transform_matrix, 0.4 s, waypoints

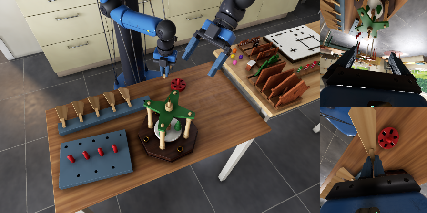R 372 -211 834, -2 1 -100, 89 45 -1, 11. L 591 -310 1076, -6 -69 -72, 100 -9 0, 94. Base. Camera 836 -761 1512, -41 45 -79, 75 66 -1
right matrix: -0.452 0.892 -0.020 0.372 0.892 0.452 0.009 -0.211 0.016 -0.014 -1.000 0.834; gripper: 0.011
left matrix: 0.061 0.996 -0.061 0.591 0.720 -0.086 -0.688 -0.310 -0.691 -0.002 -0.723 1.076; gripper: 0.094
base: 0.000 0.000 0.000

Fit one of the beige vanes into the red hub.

right matrix: -0.083 0.996 -0.017 0.399 0.996 0.083 0.024 -0.138 0.026 -0.014 -1.000 0.802; gripper: 0.000
left matrix: 0.061 0.996 -0.062 0.592 0.720 -0.086 -0.689 -0.310 -0.691 -0.003 -0.723 1.075
